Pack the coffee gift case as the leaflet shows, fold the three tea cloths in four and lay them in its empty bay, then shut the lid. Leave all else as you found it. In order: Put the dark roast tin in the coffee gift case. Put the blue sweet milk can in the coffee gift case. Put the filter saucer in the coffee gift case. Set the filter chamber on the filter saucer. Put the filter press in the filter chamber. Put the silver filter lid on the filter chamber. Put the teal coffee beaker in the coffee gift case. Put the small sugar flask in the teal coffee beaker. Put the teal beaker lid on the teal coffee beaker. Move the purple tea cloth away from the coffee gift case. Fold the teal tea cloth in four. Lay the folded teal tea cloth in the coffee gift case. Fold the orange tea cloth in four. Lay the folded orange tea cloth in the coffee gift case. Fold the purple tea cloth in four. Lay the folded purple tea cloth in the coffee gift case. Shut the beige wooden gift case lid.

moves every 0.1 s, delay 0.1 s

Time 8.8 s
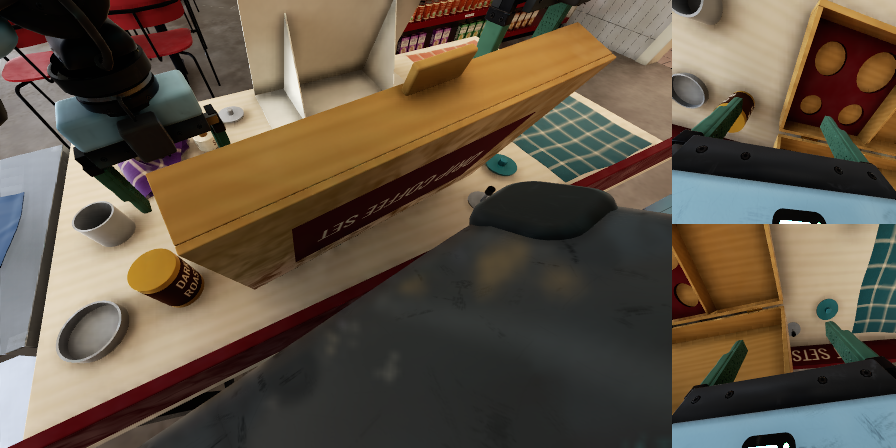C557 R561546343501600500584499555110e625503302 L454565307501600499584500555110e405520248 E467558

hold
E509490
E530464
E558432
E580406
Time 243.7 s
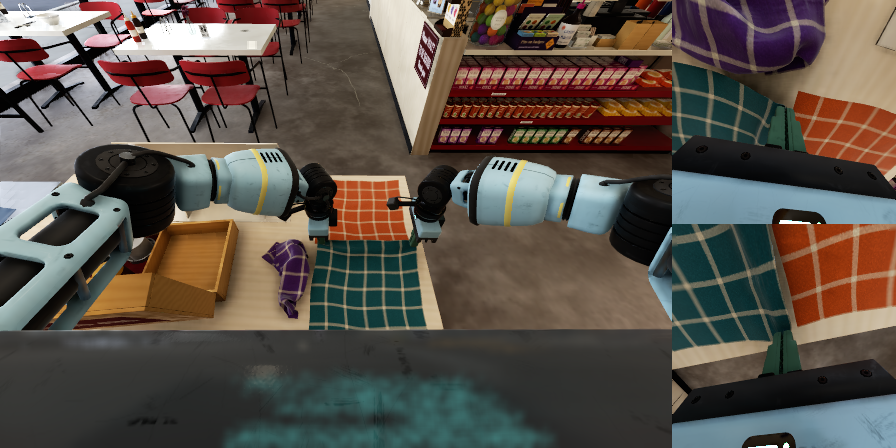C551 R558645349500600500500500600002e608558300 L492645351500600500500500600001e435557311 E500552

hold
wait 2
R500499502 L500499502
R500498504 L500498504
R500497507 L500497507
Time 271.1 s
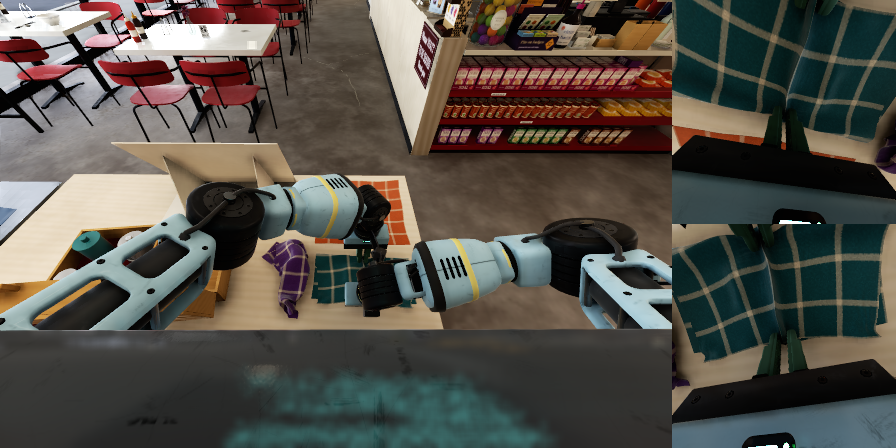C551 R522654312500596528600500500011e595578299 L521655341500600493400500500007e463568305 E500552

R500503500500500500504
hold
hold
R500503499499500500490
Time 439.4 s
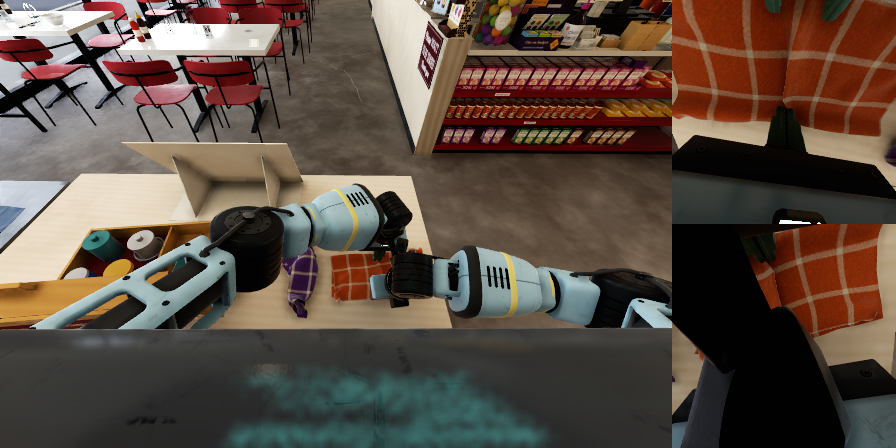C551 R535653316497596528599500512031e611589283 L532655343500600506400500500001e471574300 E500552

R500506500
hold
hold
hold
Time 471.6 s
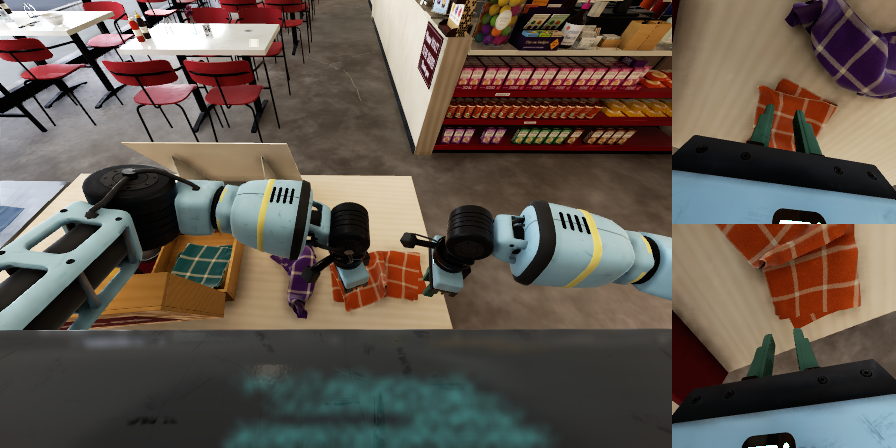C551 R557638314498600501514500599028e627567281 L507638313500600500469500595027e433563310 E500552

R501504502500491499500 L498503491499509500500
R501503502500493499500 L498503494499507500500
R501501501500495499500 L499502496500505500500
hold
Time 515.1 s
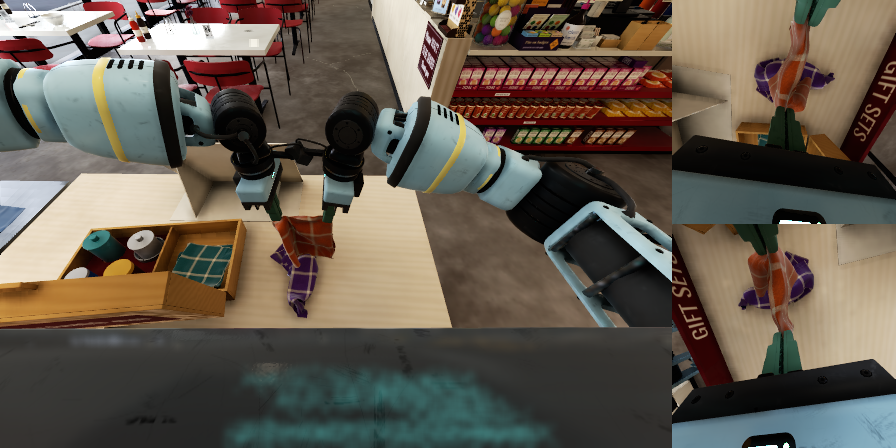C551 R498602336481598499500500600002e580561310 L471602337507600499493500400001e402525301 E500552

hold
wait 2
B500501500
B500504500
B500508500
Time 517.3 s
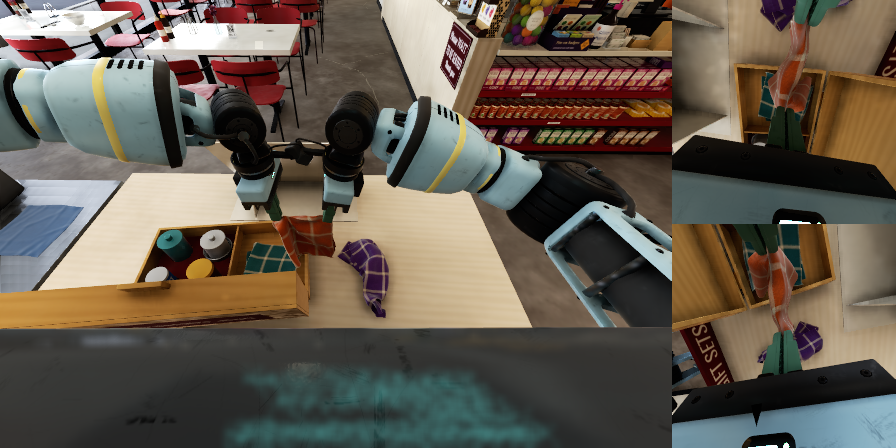C551 R498602336481598499500500600002e580561310 L471602337507600499493500400001e402525301 E500552

B500532500
B500530500
B500526500
B500523500
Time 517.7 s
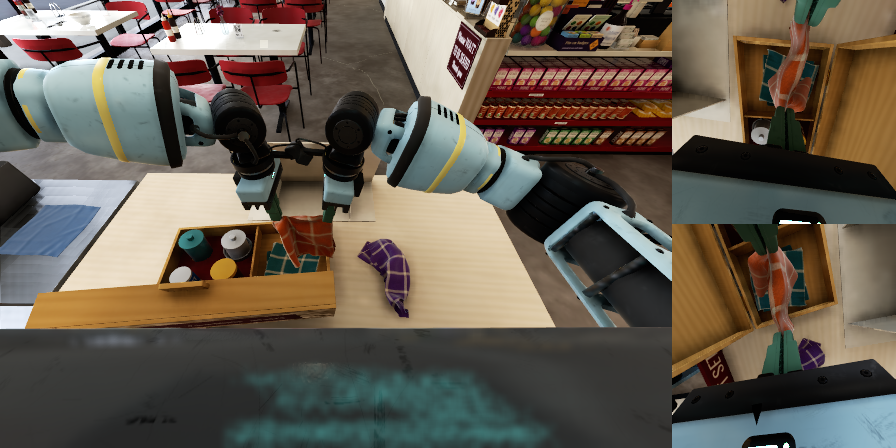C551 R498602336481598499500500600002e580561310 L471602337508600499493500400001e402525301 E500552

B500520500
B500516500
B500512500
B500508500
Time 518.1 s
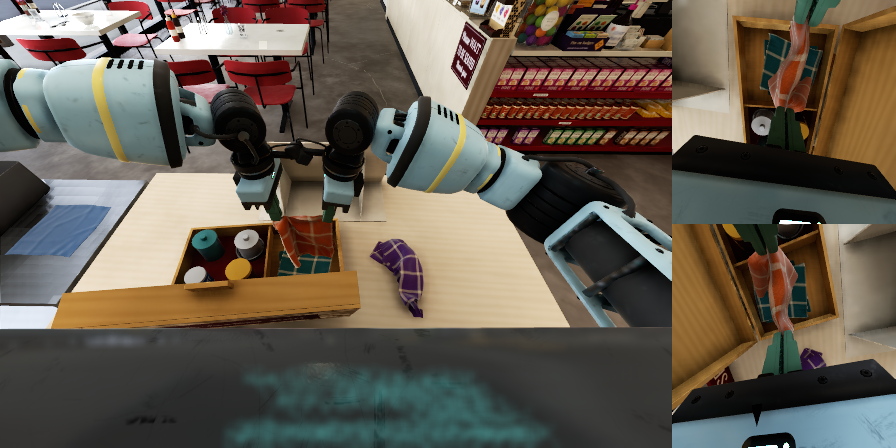C551 R498602336481598499500500600002e580561310 L471602337508600499493500400001e402525301 E500552

hold
hold
hold
hold
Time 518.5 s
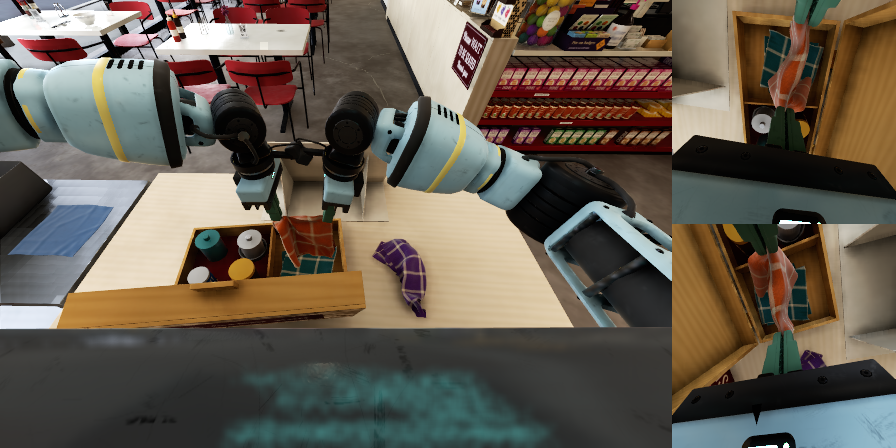C551 R498602336481598499500500600002e580561310 L471602337507600499493500400001e402525301 E500552

hold
hold
hold
R500501499 L500501498
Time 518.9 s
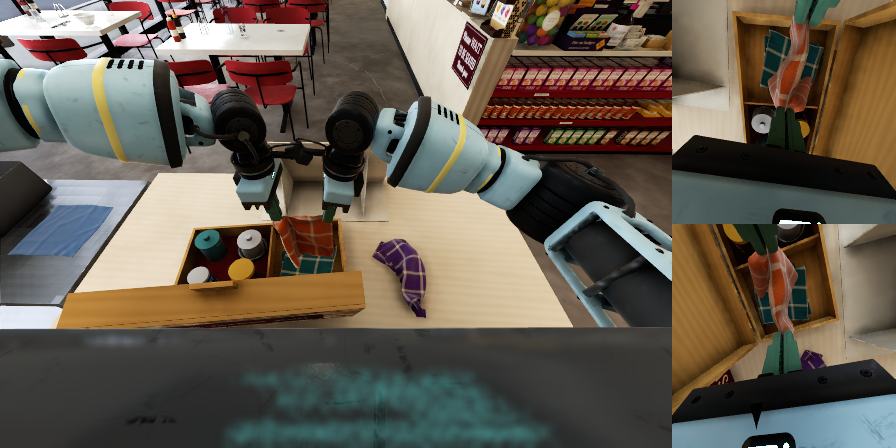C551 R498602336481598499500500600002e580561310 L471602337507600499493500400001e402525301 E500552

R500501497499499500500 L500501496499500500500
R499502495498499500500 L499502494498499500500
R499503493498499500500 L499503493498499500500
R499505491497499500500 L499505490497499500500
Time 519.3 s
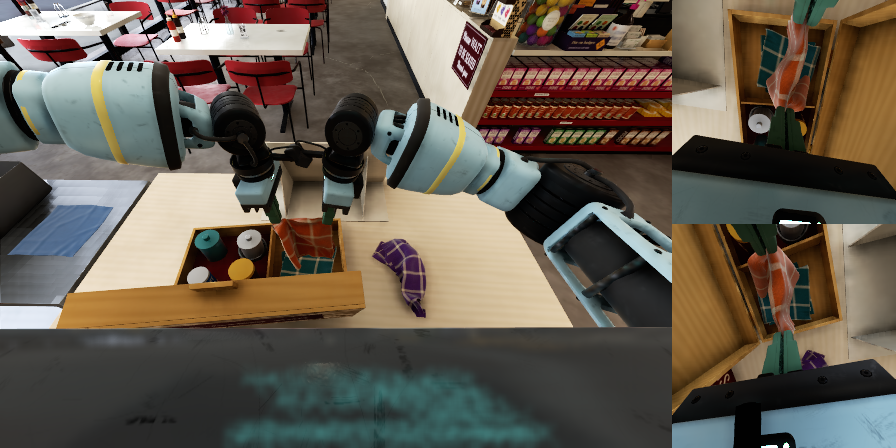C551 R498602334481598497498503600002e580562310 L470602334507600497494498400001e401526301 E500552

R499505490497498500500 L499505488497499500500
R498506489496498500500 L499506486496498500500
R498507489496498500500 L498507486496498500500
R498509489496497500500 L498508487495499501500
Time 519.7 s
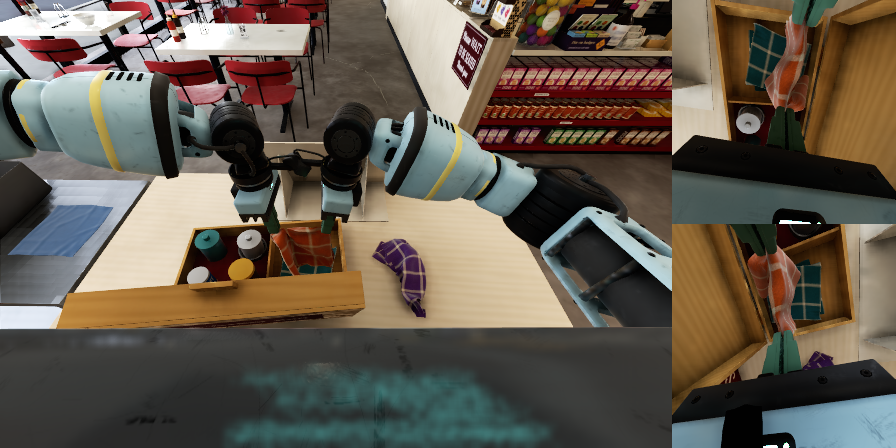C551 R497605330481598491496508600002e579564309 L470605328507599492497492400001e400527301 E500552

R498509491496497500500 L499509489495499501500
R498511494 L499511493
R499513498 L499513496500499500500
R499514501501500500500 L499514500
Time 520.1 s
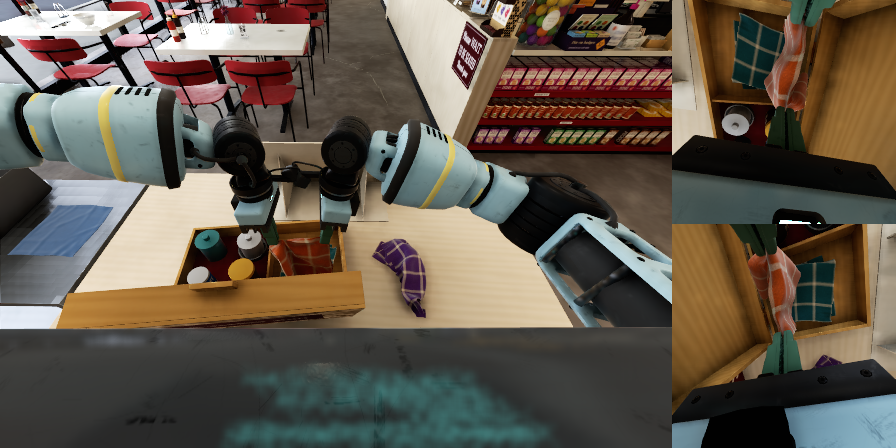C551 R496610327481597487493512599002e579567308 L469610325507599488498488401001e400529301 E500552

R500514504 L499514504502500500500
R499514507502500500500 L500514508502500500500
R499513510503500500500 L500513510503500500500
R499512512504500500500 L499512511504500500500
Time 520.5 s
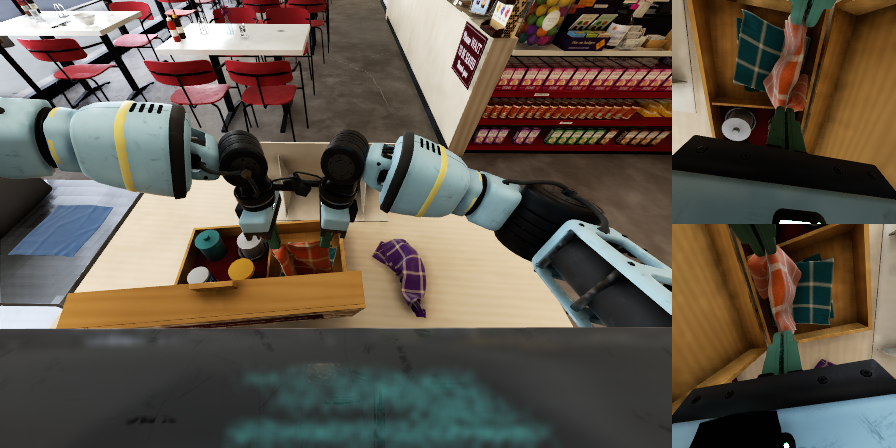C551 R496616329481598490493509599002e578570308 L469616328507599491498491400001e401533302 E500552

R499511513504500500500 L499510513504500500500
R499510514503500500500 L499509515503500500500
R499510515503500500500 L498510515503500500500
R499510515503500501500 L498511514503500500500
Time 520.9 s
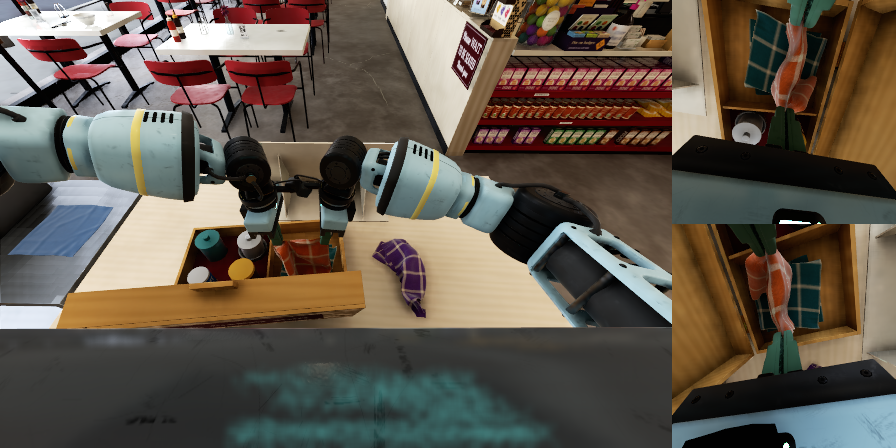C551 R496621336481598495493504600002e577571308 L468620334507600496498496400001e402535303 E500552

R499510514503500501500 L499510514503500500500
R498510514503501500500 L499510514503500500500
R498511514503500500500 L499511514503500500500
R499512513504500500500 L499511513504500500500e505503503
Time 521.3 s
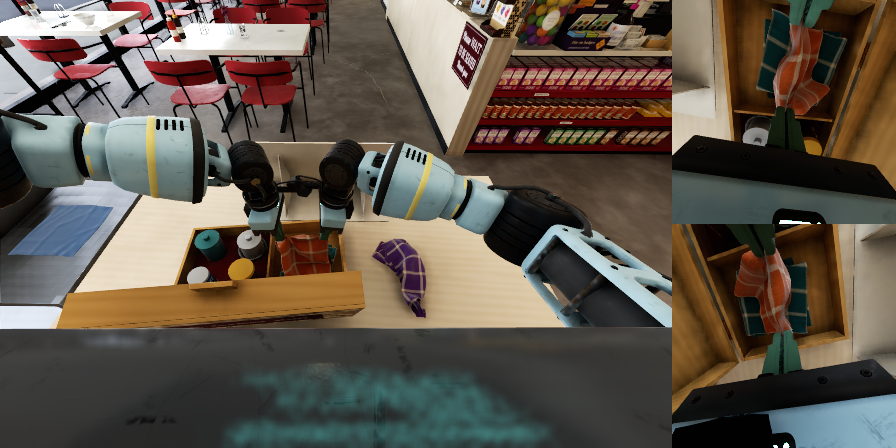C551 R495625342481598499493500600002e574572308 L468625340507600500498500400001e404538304 E500552

R499512512505500500500 L499511513504500500500
R499512512505500500500 L499512513505500500500
R499512512505500500500 L499513512505500500500
R499513512505500500500 L499513511505500499500
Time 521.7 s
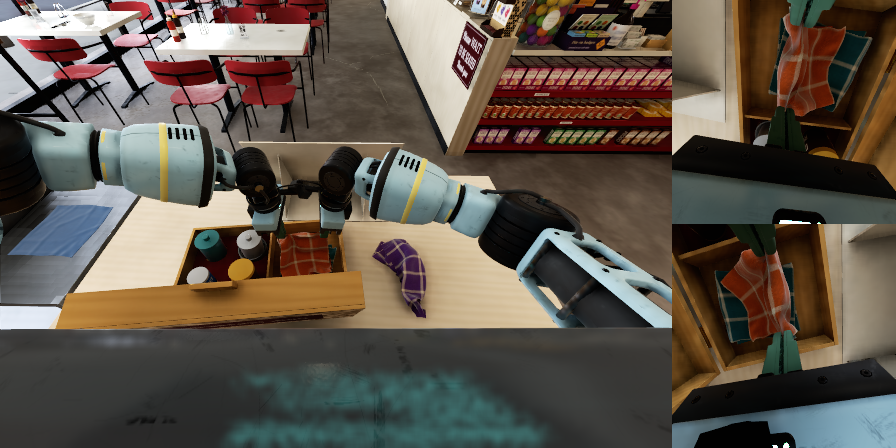C551 R495631347481598506493493599002e573574307 L468631345507600507498507400001e406540305 E500552

R500514512504500500500 L499513511504500499500
R499514510504500500500e496501499 L499514511504500500500
R499515510504500500500 L500514510504500500500
R499514510504501500500 L500514509504500500500
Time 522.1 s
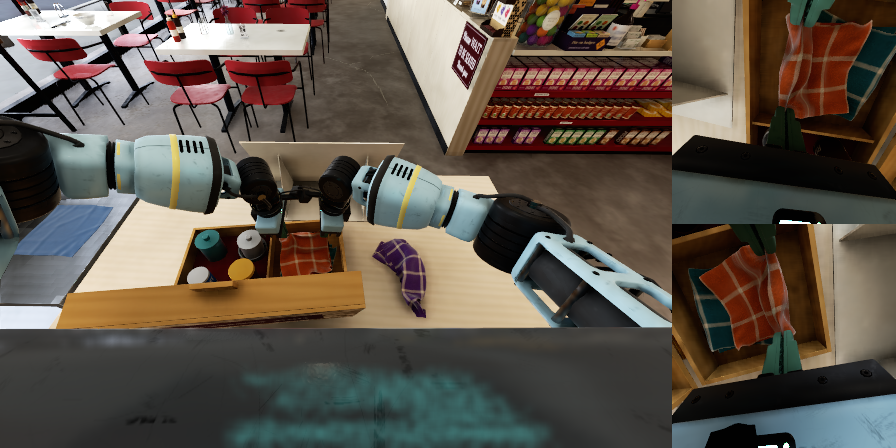C551 R494638353481597513493486599002e571575307 L467637351507599514498514401001e407544306 E500552

R500516508504500500500 L499516508504500500500
R500514507504500500500 L499514507504500500500
R500511506503500500500 L499512506503500500500
R499510505502500500500 L500510505502500500500
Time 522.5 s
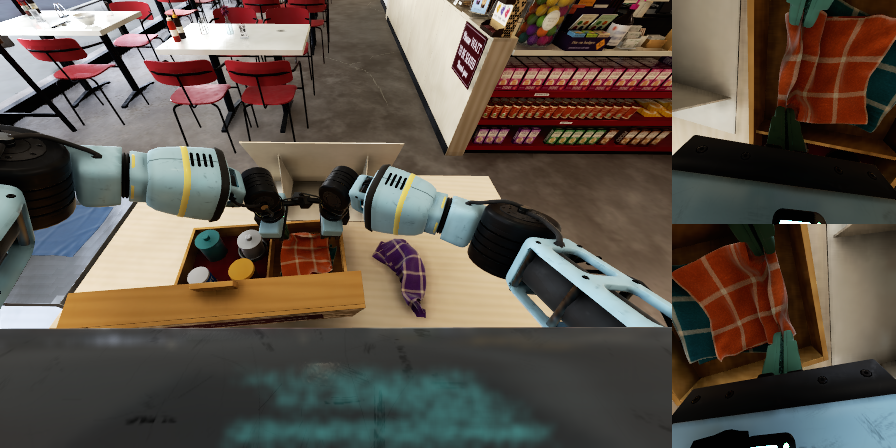C551 R494643355481597517493481598002e569578306 L467643353507598518498518402001e409548307 E500552

R499509504502500500500 L500508505502500500500
R500506504 L500506504
R500504503501500500500 L500504502501500500500
hold
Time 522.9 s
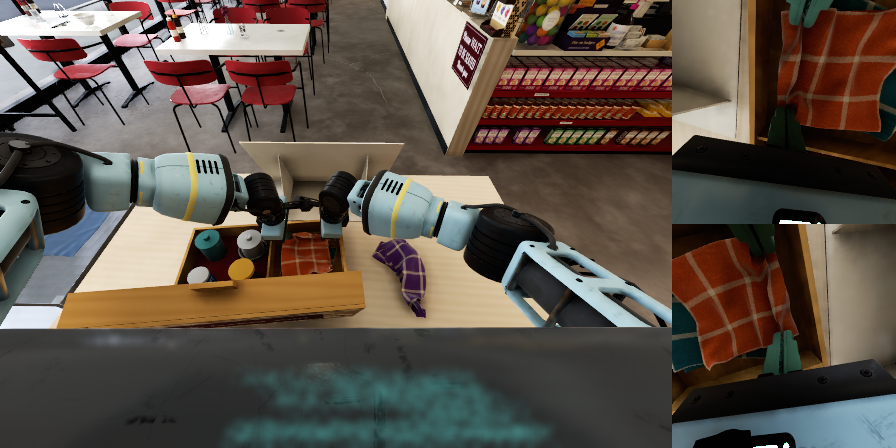C551 R494646357481596519493479598002e568579305 L467646355507598520497520402001e410550307 E500552

hold
hold
R500498499 L500498499
R500495497499500500500 L500496498499500500500
R501493496498500500500 L500493497498500500500
